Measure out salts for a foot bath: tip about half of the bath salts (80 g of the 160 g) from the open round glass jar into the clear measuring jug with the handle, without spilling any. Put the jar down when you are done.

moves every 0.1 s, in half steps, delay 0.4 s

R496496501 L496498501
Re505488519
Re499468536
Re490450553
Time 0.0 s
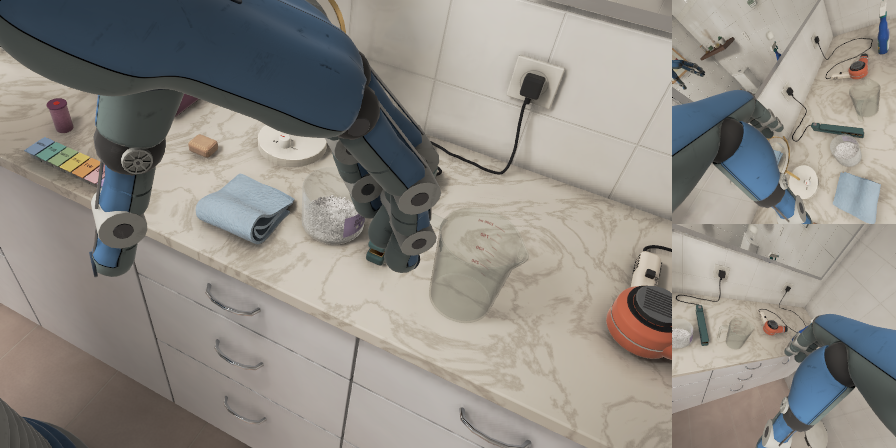C545 R491572323500600500595500530154t526483696i537667699m507668700r478668694e410461222 L469579458500600500405500470154t526517696i537333698m507332700r478331694e360435432

Re487442563
Re484442568
R496496501e485442573
Re485444575
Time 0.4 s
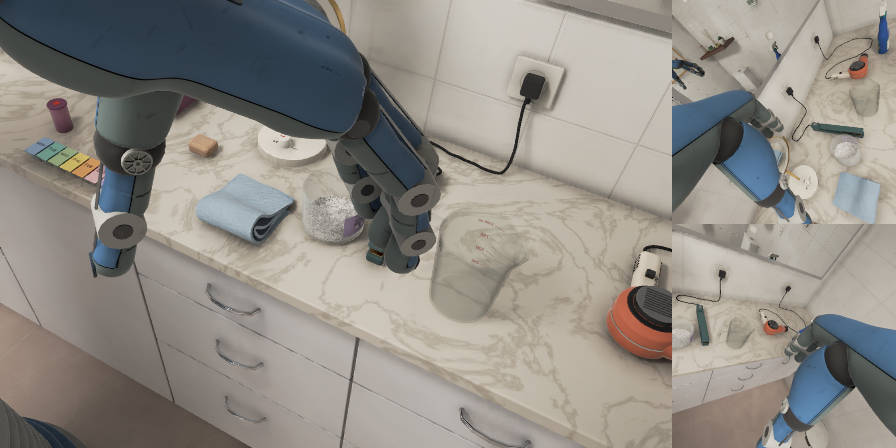C545 R491572323500600500595500531154t526483696i537667699m507668700r478668694e409459224 L469579458500600500405500470154t526517696i537333698m507332700r478331694e360435431

Re486448579
Re486450583
Re485454585
Re487458587
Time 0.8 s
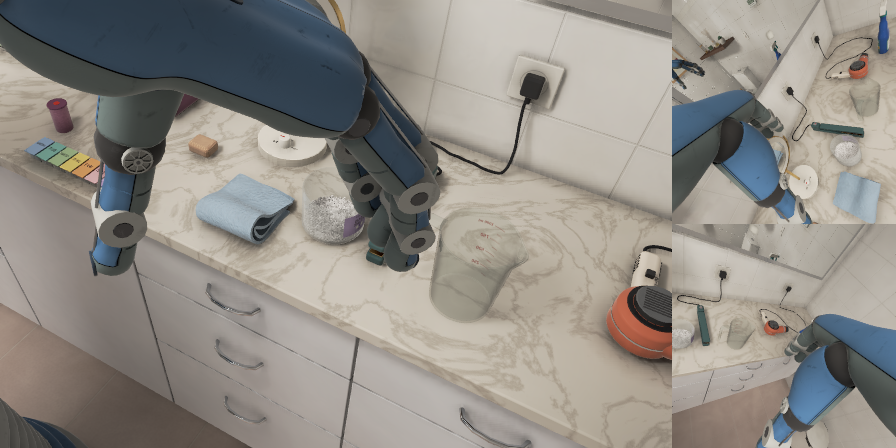C545 R491572323500600500595500531154t526483696i537667699m507668700r478668694e404449233 L468579458500600500405500470154t526517696i537333698m507332700r478331694e360435431

Re487462589
Re489466591
Re489470589
Re491476586
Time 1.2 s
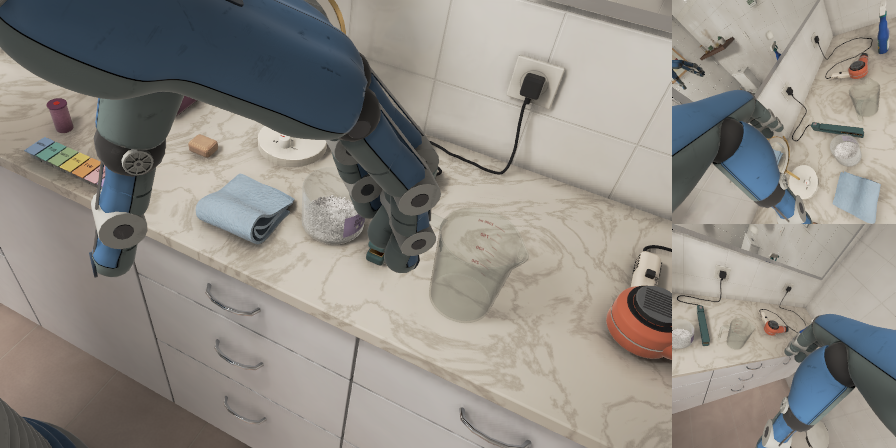C545 R491572323500600501595500531154t526483696i537667699m507668700r478668694e400439245 L469579458500600500405500470154t526517696i537333698m507332700r478331694e360435431

Re494482580
Re497488572
Re501492561
Re505496549
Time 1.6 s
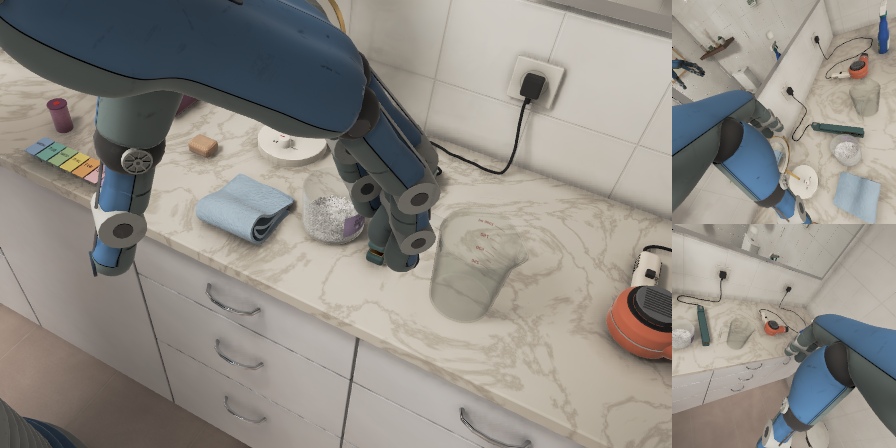C545 R491572323500600501595500531154t526483696i537667699m507668700r478668694e395432260 L469579458500600500405500470154t526517696i537333698m507332700r478331694e360435431

Re509500538
hold
Re511504522
hold
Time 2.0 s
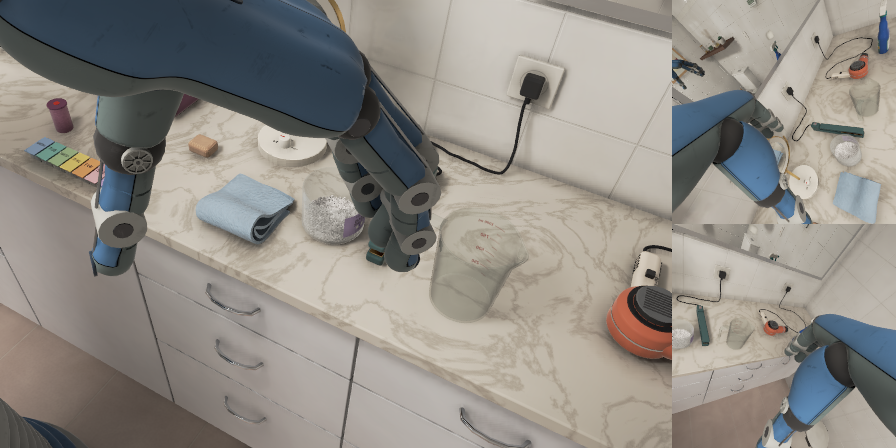C545 R491572323500600501595500531154t526483696i537667699m507668700r478668694e391428274 L469579458500600500405500470154t526517696i537333698m507332700r478331694e360435431

Re513506518
hold
hold
Re515506510
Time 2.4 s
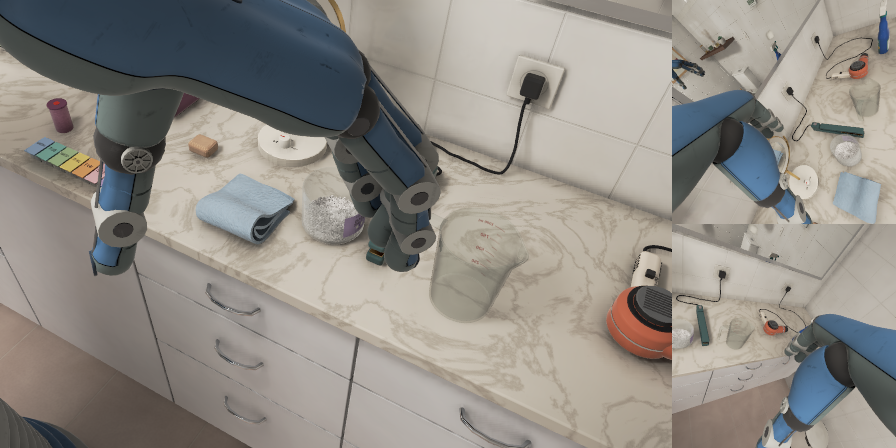C545 R491572323500600500595500530154t526483696i537667699m507668700r478668694e390427278 L469579458500600500405500470154t526517696i537333698m507332700r478331694e360435431

hold
hold
hold
Re515506508
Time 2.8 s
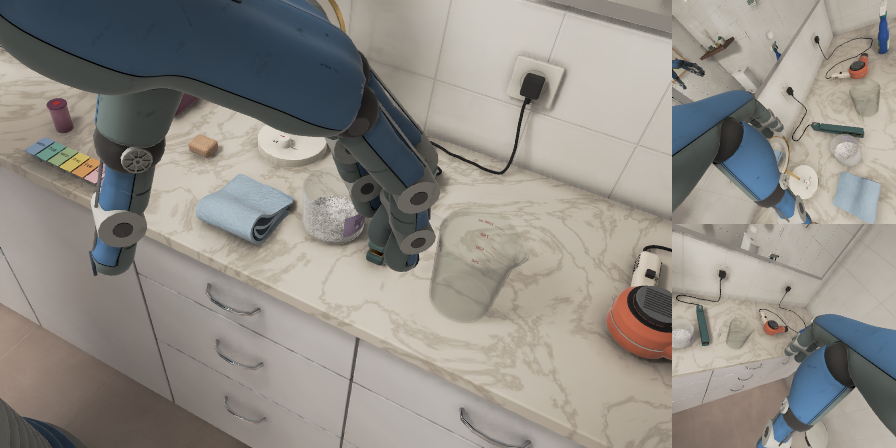C545 R491572323500600500595500530154t526483696i537667699m507668700r478668694e389427281 L469579458500600500405500470154t526517696i537333698m507332700r478331694e360435431

hold
hold
hold
hold
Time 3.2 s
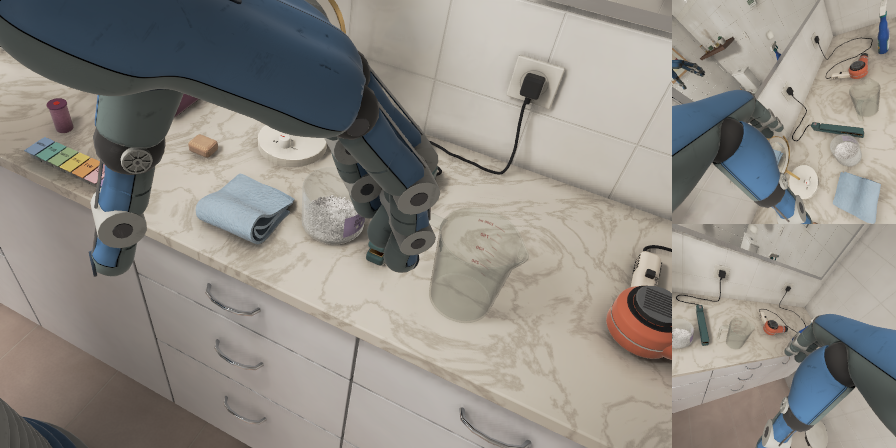C545 R491572323500600500595500530154t526483696i537667699m507668700r478668694e389427282 L469579458500600500405500470154t526517696i537333698m507332700r478331694e360435431

Re515506510
hold
hold
hold
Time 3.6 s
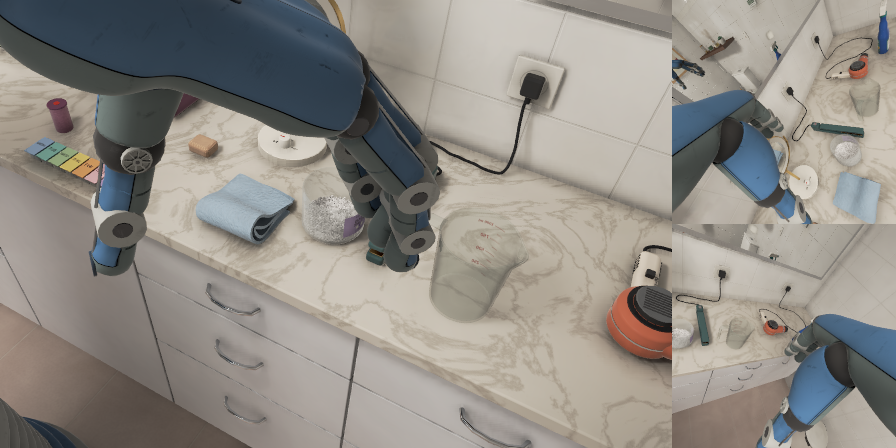C545 R491572323500600500595500530154t526483696i537667699m507668700r478668694e389427283 L469579458500600500405500470154t526517696i537333698m507332700r478331694e360435431

hold
hold
hold
Re513506510
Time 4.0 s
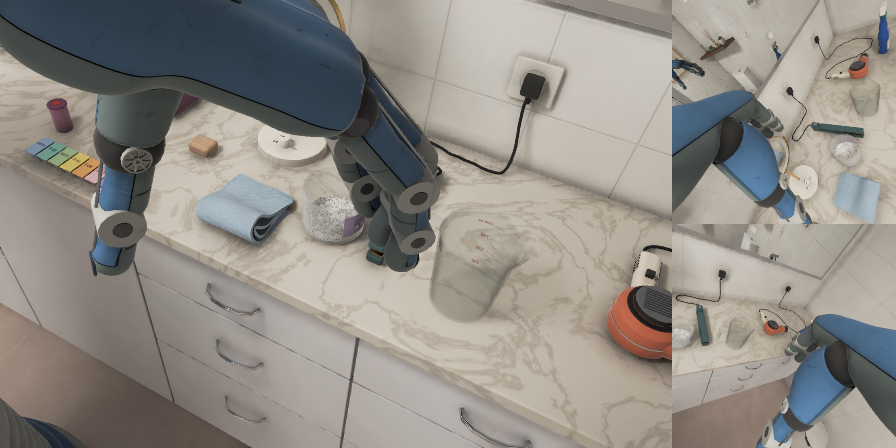C545 R491572323500600500595500530154t526483696i537667699m507668700r478668694e389426284 L469579458500600500405500470154t526517696i537333698m507332700r478331694e360435431

Rt500501501i500499501m500498500r500498500
R494504511502502498500t500504501i500496501m500495500r500495500
R492516527505504497500t500505501i500496501
R486536553509510495500i500496501m500496500r500496500
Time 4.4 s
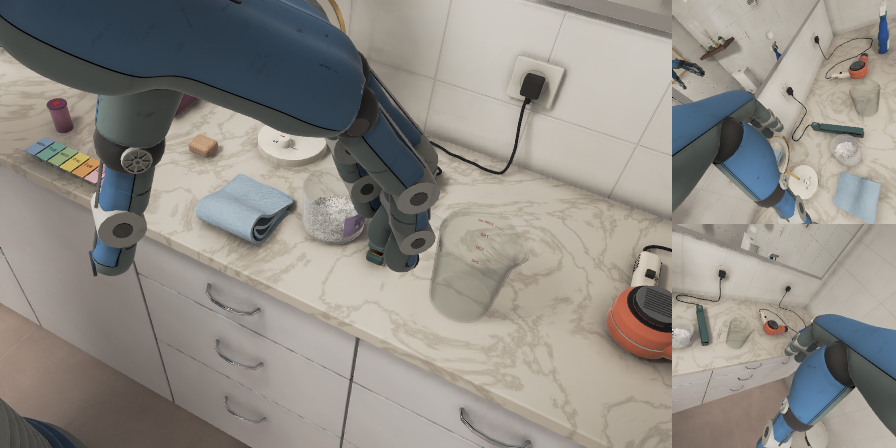C545 R491572323500600500595500530154t526483696i537667699m507668700r478668694e389426284 L469579458500600500405500470154t526517696i537333698m507332700r478331694e360435431

R485552573513514494500t500502501i500498500e545526575
R481566590517518494500e554536587
R480574596519520493500m500499500
R477578602521520493500
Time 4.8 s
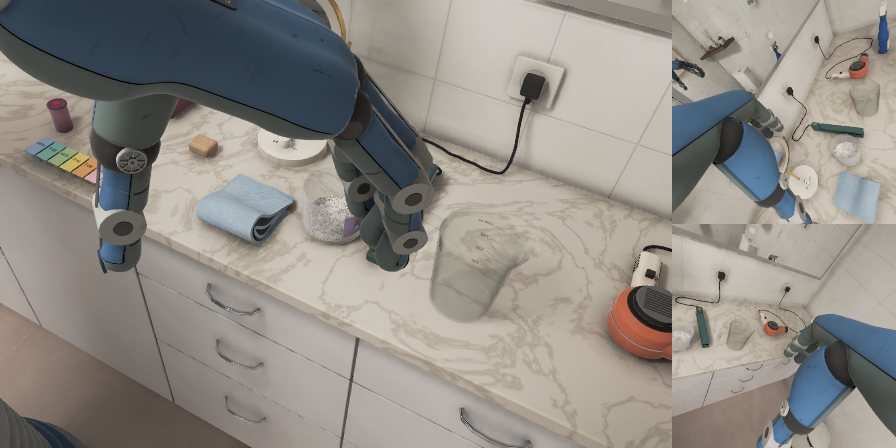C545 R491574325501600502596499529151t527487697i537663700m507663700r478664694e389427286 L468579458500600500405500470154t526517696i537333698m507332700r478331694e360435431

R477578602522520491500
R477578602524520491500
R479580600524522491500
R481582600525522494500e568584589
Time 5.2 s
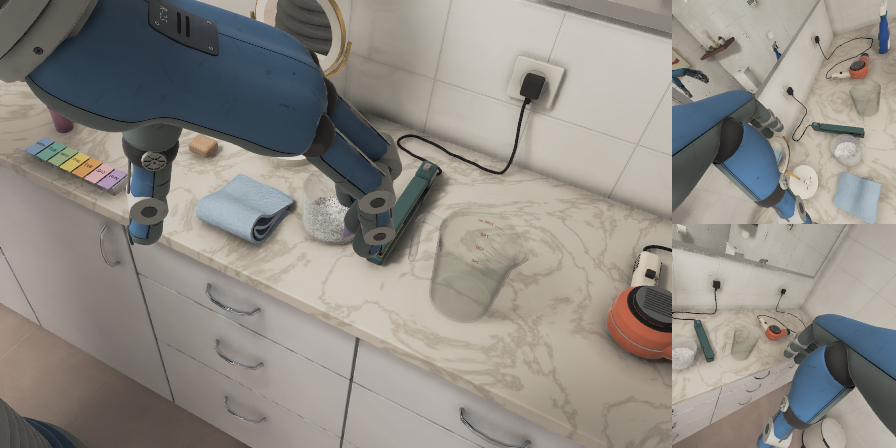C545 R489586341505599511598493517148t527488698i537661700m507662700r478662694e395431300 L469579459500600500405500470154t526517696i537333698m507332700r478331694e361435431

R481582602525524492500e574592576
R481582600527524492500e587602551
R481584598528526490500e603616531
R484584597530526490500e601628531
